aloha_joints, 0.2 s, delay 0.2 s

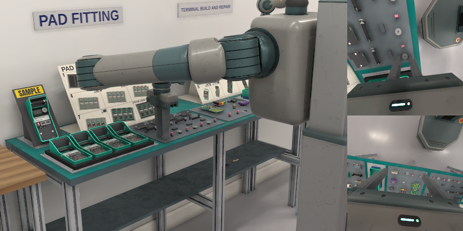R joints -20 120 18 126 -69 71 -138, 438 -415 214, 0 0 -100, 0 100 0, 128. L joints 81 31 -95 114 -101 85 -10, 520 100 19, 0 0 -100, -100 6 0, 27. Torso joints 618. Base. Camera -617 1140 572, 69 -66 -30, -70 -72 -1
[1.415, 0.535, -1.651, 1.987, -1.761, 1.483, -0.168, 0.21, -0.352, 2.087, 0.317, 2.196, -1.211, 1.232, -2.405, 1.00, 0.618, 0.000, 0.000, 0.000]

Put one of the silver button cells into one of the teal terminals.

[1.416, 0.538, -1.649, 1.991, -1.762, 1.481, -0.167, 0.12, -0.352, 2.087, 0.317, 2.196, -1.211, 1.232, -2.405, 1.00, 0.618, 0.000, 0.000, 0.000]
